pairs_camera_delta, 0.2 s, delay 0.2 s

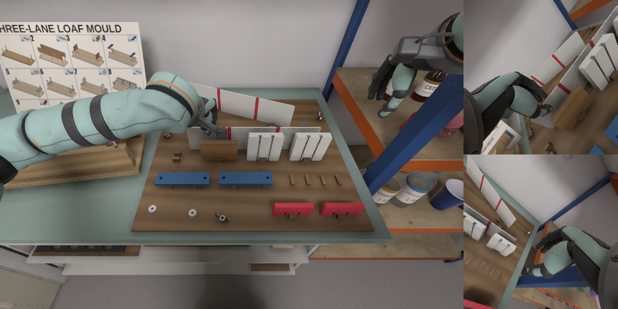R 255 -90 360, 0 64 77, 18 -75 63, 36, tips 12 15 104, 18 64 105, 3 64 105. L -53 -66 505, 4 50 87, -22 85 -48, 15, tips 13 -26 105, 18 -53 105, 3 -54 106. Base. Head 0 40. Camera 467, 0 -65 -76

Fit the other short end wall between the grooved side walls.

R: position x=+1 y=+0 z=+0 grip=+1 thumb thumb_x=+0 thumb_y=+0 thumb_z=+0 middle middle_x=+0 middle_y=+0 middle_z=+0 | L: position x=+19 y=+18 z=+15 rotation rx=+2.1 ry=-8.2 rz=-9.9 grip=+1 thumb thumb_x=+0 thumb_y=+1 thumb_z=+0 index index_x=+0 index_y=-1 index_z=+0 middle middle_x=+0 middle_y=+0 middle_z=+0 | base forward=+0 left=+0 turn_left=+0.0 | head pan=-0.1 tilt=+0.0
